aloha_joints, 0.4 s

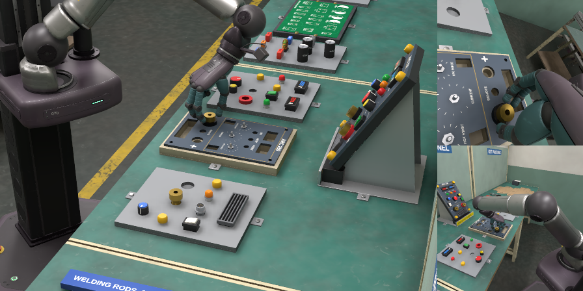R joints -71 49 -53 77 6 88 118, 471 234 51, 0 0 -100, -10 -100 0, 32, tips 15 22 124, 24 69 125, 6 70 125, -10 42 58, -22 41 52. Torso joints 520. Base. Camera 1744 -600 870, -71 48 -51, 56 83 0
[-1.244, 0.859, -0.930, 1.348, 0.101, 1.543, 2.056, 0.34, 0.015, 0.022, 0.124, 0.024, 0.069, 0.125, 0.006, 0.070, 0.125, -0.010, 0.042, 0.058, -0.022, 0.041, 0.052, 0.520, 0.000, 0.000, 0.000]

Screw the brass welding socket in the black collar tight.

[-1.426, 0.566, -0.890, 1.763, -0.267, 0.852, 1.510, 0.34, 0.015, 0.023, 0.124, 0.023, 0.070, 0.125, 0.006, 0.071, 0.125, -0.010, 0.041, 0.063, -0.022, 0.040, 0.058, 0.520, 0.000, 0.000, 0.000]
